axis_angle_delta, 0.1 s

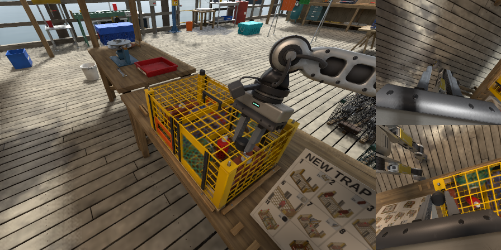R 369 -219 1051, -9 25 -97, 95 32 -1, 31. L 290 400 1070, 0 0 -100, 50 -87 0, 32. Base. Head -13 40. Camera 123 -19 1346, 75 -17 -64, -23 -97 0

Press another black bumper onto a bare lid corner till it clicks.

right position: 0.1 0.9 0.1; rotation: 0.09 -0.03 1.00 2.8; gripper: 0.0
left position: 0.0 0.0 0.0
base: 0.0 0.0 0.0
head: 0.1 0.0
